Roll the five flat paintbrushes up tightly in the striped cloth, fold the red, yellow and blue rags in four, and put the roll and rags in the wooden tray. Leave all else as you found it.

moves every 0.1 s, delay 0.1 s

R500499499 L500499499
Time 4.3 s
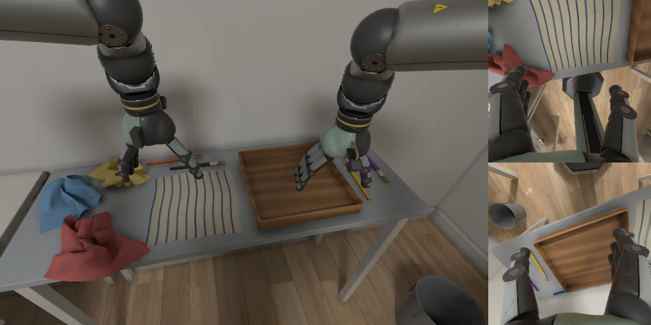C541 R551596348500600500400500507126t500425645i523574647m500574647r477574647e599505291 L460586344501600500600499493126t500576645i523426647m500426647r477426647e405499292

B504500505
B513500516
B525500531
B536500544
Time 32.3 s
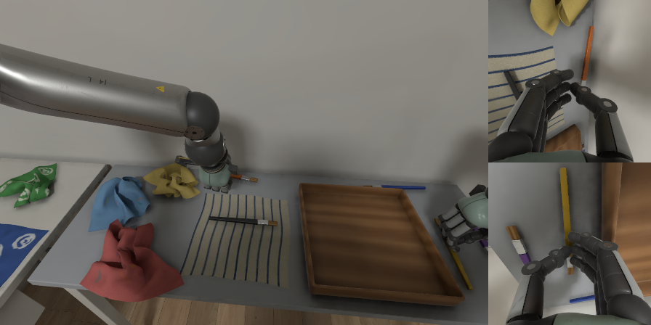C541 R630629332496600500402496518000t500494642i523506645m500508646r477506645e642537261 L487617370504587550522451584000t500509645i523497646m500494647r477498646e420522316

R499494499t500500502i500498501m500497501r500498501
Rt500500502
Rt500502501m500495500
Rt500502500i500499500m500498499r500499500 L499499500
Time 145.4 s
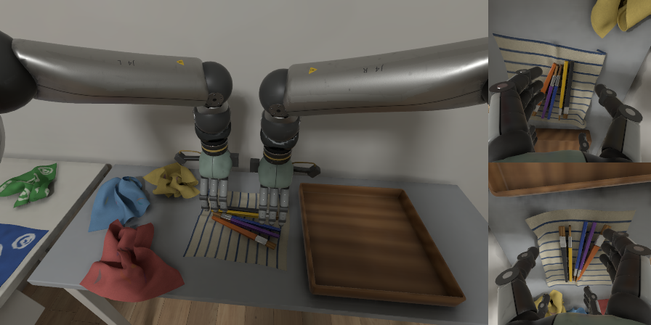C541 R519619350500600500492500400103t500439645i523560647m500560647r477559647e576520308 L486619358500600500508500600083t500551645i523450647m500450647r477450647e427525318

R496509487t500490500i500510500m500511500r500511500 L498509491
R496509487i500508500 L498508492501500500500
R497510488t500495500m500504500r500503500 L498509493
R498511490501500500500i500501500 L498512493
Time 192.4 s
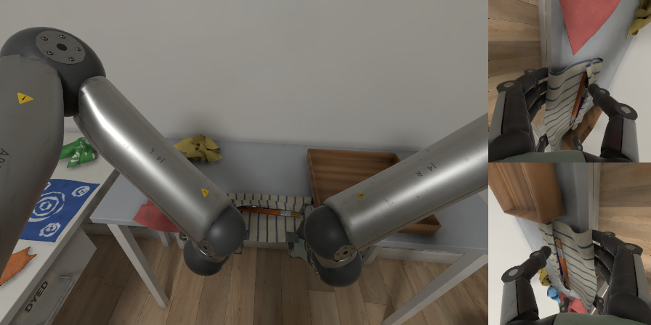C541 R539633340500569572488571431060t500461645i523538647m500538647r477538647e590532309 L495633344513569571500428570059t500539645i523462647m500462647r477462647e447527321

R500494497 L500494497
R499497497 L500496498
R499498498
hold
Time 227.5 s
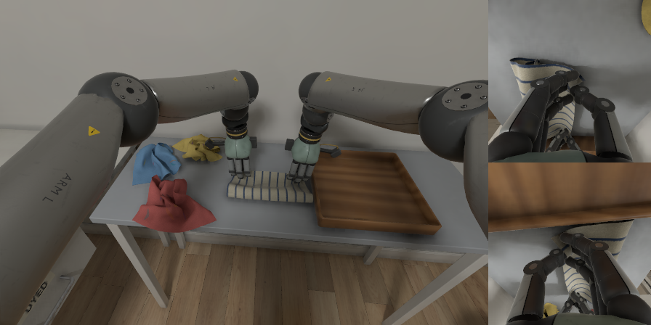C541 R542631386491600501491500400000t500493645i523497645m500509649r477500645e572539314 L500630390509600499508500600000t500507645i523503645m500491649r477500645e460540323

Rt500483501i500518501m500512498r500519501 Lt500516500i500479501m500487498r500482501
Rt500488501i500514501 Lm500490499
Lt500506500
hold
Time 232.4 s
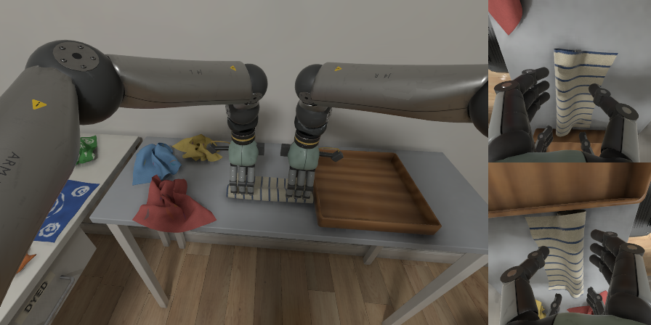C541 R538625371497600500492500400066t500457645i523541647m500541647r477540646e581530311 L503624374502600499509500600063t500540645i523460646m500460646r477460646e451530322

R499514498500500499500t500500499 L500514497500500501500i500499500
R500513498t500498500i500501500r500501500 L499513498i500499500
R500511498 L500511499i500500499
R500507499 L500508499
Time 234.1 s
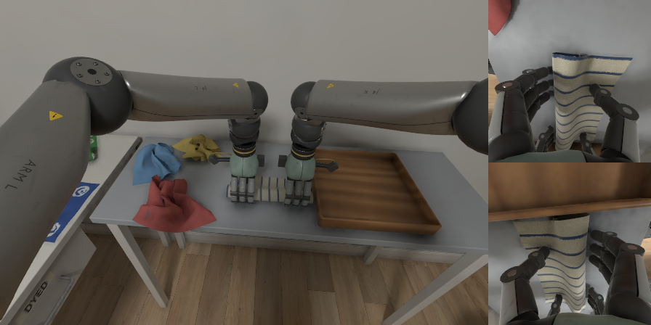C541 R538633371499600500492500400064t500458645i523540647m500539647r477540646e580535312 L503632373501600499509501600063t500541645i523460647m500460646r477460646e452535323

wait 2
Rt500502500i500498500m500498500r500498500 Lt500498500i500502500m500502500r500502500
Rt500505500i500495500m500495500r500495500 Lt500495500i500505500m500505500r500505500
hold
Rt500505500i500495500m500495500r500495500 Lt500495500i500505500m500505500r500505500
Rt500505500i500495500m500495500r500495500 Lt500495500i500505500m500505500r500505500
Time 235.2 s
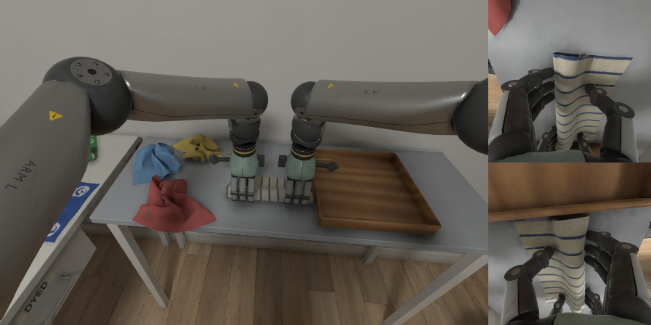C541 R538633371499600500492500400047t500466645i523531647m500531647r477531647e580535312 L503632373501600499509501600046t500533645i523469647m500469647r477469647e452535323

Rt500505500i500495500m500495500r500495500 Lt500495500i500506500m500505500r500505500
Rt500505500i500495500m500495500r500495500 Lt500495500i500506500m500505500r500505500
Rt500505500i500495500m500495500r500495500 Lt500495500i500506500m500505500r500505500
Rt500505500i500495500m500495500r500495500 Lt500495500i500506500m500505500r500505500
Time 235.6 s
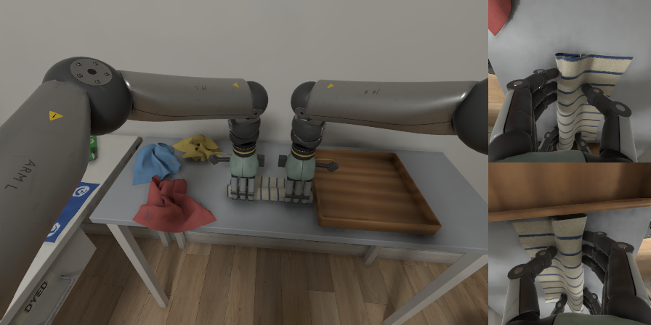C541 R538633371499600500492500400036t500472645i523525647m500525647r477525647e580535312 L503632373501600499509501600035t500528645i523476647m500475647r477475647e452535323

Rt500505500i500495500m500495500r500495500 Lt500495500i500506500m500505500r500505500
Rt500505500i500495500m500495500r500495500 Lt500495500i500506500m500505500r500505500
Rt500505500i500495500m500495500r500495500 Lt500495500i500506500m500505500r500505500
Rt500505500i500495500m500494500r500494500 Lt500495500i500506500m500505500r500505500
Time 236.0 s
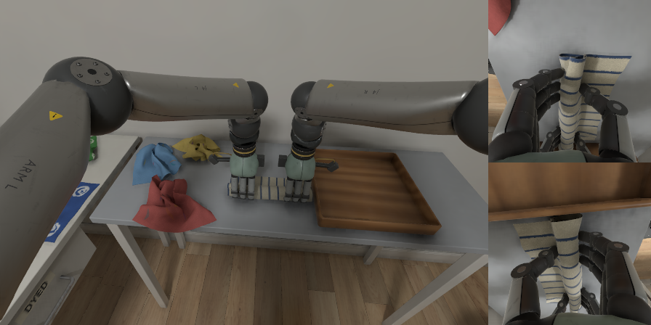C541 R538633371499600500492500400026t500476645i523520647m500520647r477521647e580535312 L503632373501600499509501600025t500523645i523483647m500480647r477480647e452535323

Rt500505500i500495500m500494500r500494500 Lt500497500i500506500m500505500r500506500
Rt500505500i500495500m500494500r500494500 Lt500501500i500506500m500506500r500506500
Rt500500499i500495500m500499500r500499500 Lt500501500i500506500m500501500r500500499
Rt500500499i500494499 Li500507499r500499499
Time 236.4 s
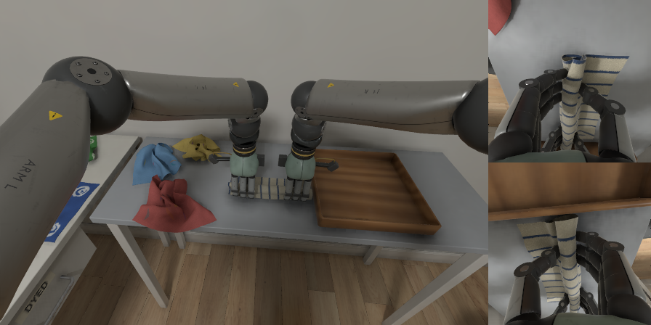C541 R538632371499600501492500400017t500480646i523515647m500515647r477516647e580535312 L503632374501600500509500600018t500521645i523490647m500485647r477484647e452535323

Rt500504499i500498499m500497499r500497499 Li500507499
Rt500508498i500497498m500495498r500495498 Li500507499
Lt500497499i500502499m500503499r500501500
Rt500509498i500497499m500495499r500494499 Lt500494498i500503498m500505498r500503499
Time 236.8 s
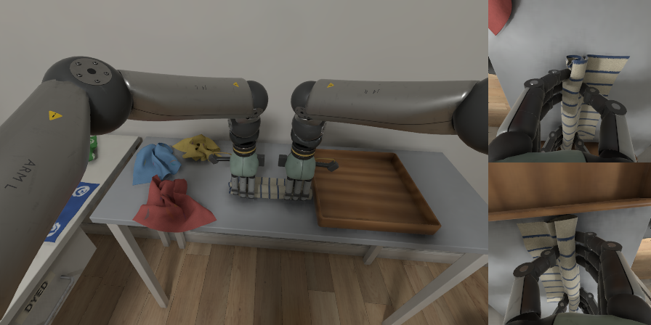C541 R538632371499600500492500400017t500479645i523513647m500514647r477515647e580535312 L503632374501600500509500600020t500522645i523495648m500484647r477483647e452535323

Rm500496499 Lt500493498
Lr500503499
Rt500508497r500495498
Ri500497499m500496499 L500502499
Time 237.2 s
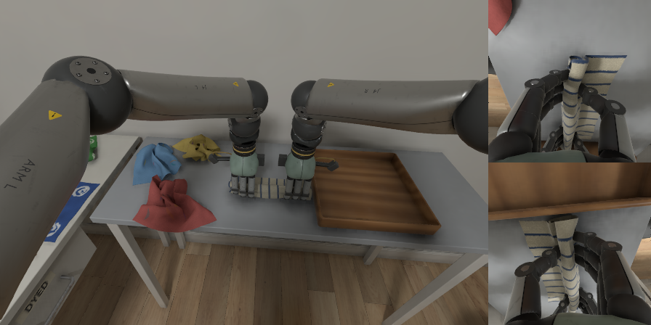C541 R538632371498600501492500400014t500481645i523512646m500512647r477514647e580534313 L503632374501600500509500600014t500518644i523496646m500486646r477485646e452535323

hold
R500503498 Li500502499
Lt500496499
hold
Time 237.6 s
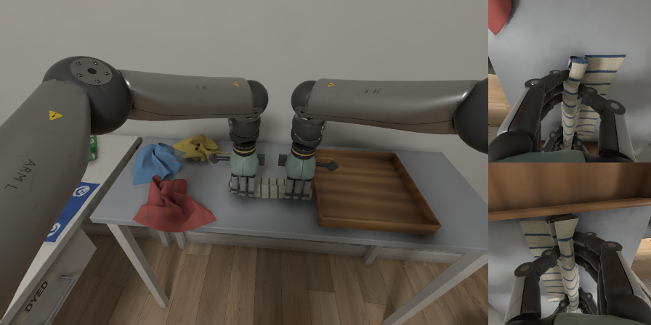C541 R538632371498600501492500400014t500480645i523512646m500512647r477514647e580534313 L503632374501600500509500600013t500518644i523497646m500486646r477485646e452535323

L500502499500499500500
R500503498 Lm500503499
hold
hold
R500503497
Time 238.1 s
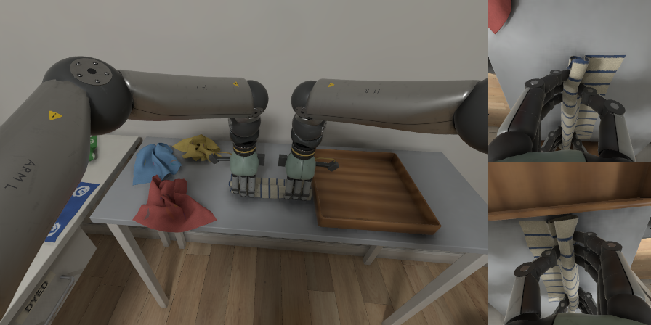C541 R538632371498600501492501400014t500480645i523512646m500512647r477514647e580534313 L503632374501600500508500600013t500517644i523497646m500487646r477485646e452535323

hold
hold
hold
hold
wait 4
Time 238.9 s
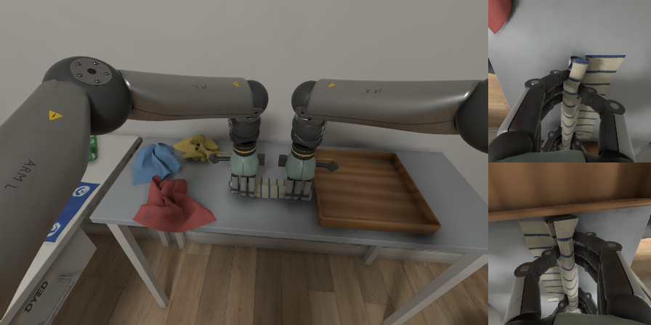C541 R538632371498600501492501400014t500480645i523512646m500512647r477513647e581534312 L503632374501600500508500600013t500517644i523497646m500487646r477485646e452535323

hold
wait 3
L499502498m500503500
hold
hold
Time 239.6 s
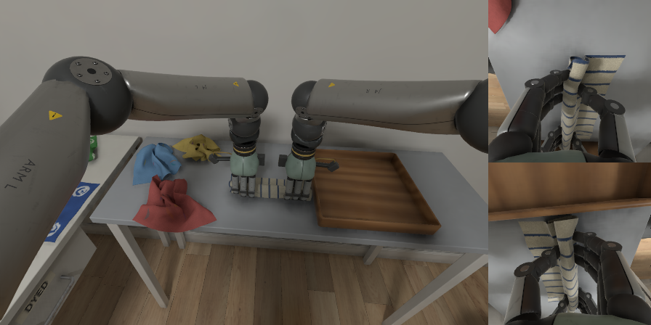C541 R538632371498600501492501400014t500480645i523512646m500512647r477513647e580534312 L503632374501600500508500600013t500517644i523497646m500486646r477485646e452535323

Lr500502500
hold
hold
hold
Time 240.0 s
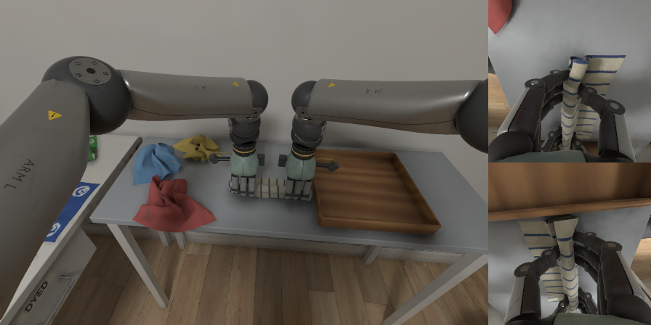C541 R538632371498600501492501400014t500480645i523512646m500512647r477513647e581534312 L503632374501600500508500600013t500517644i523497646m500486647r477485646e452535323

hold
Lm500504499
hold
hold
Lt500496499
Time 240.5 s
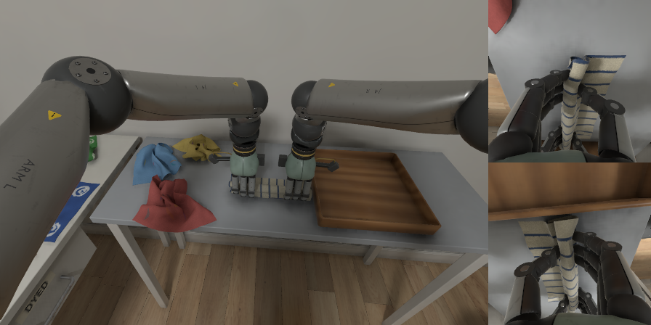C541 R538632371498600501492501400014t500480645i523512646m500512647r477513647e581534312 L503632374501600500508500600013t500518644i523497646m500487647r477485646e452535323

hold
Lm500503499
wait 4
R500502499 L499501499
R500501499t500510497i500496499m500495499r500495499 L499500499i500502499r500503499
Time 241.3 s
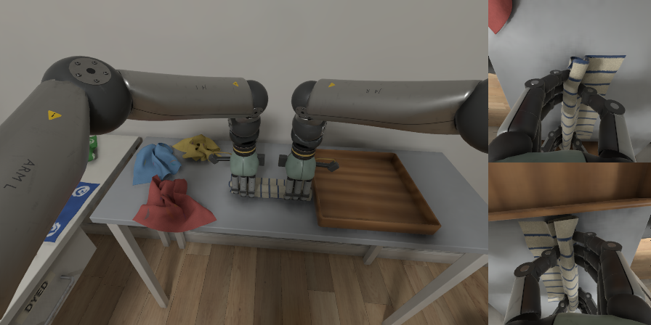C541 R538632371498600501492500400014t500480645i523512646m500512647r477513647e581534312 L503632374501600500508500600013t500518644i523497646m500487646r477485646e452535323

R500499498r500495498 L499498499500500499500t500495499m500504499
R499497498m500495498 L499496499t500494498i500503499r500503499
R499495499 L499494498t500495499i500502500
R499492499500500501500t500510496i500496498r500496499 L499493498t500498499i500501500
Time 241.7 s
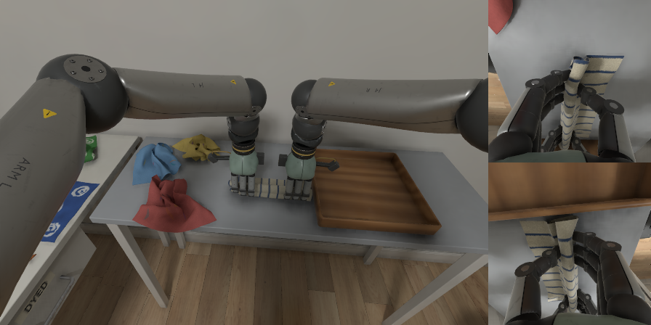C541 R538631370499600500492500400013t500481645i523512647m500512647r477512646e580534312 L503631374502600500508500600010t500515643i523499645m500488646r477487646e451534323

R499491499 L499492498t500497499m500503499
R499492499500500500500 L499492498500501500500t500496499i500502499m500504499r500503499
R499493499 L499493499i500503499
R499494499 L499494499t500495499
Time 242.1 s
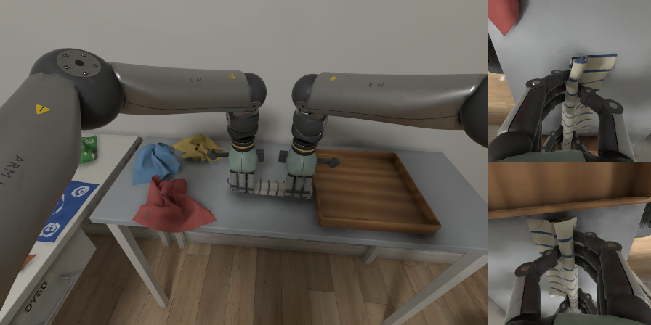C541 R537628371498600500491500400013t500482645i523512647m500512647r477512646e580532312 L502628373502600500509500600007t500514643i523499645m500489646r477488646e450533322

R499495498 L499495499i500503499m500504499r500502500
R500497498 Lr500502500
Lt500495498i500503499
R500499499 Li500504499m500504499r500503499
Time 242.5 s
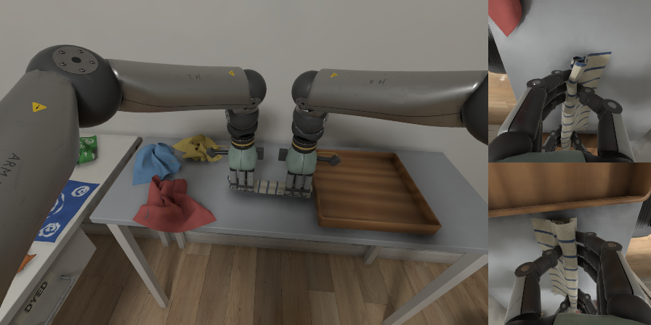C541 R537627370498600500491500400013t500482645i523512647m500512647r477512647e580532311 L502626373502600500509500600005t500513644i523499646m500490646r477489646e450532322

hold
L500499498
hold
hold
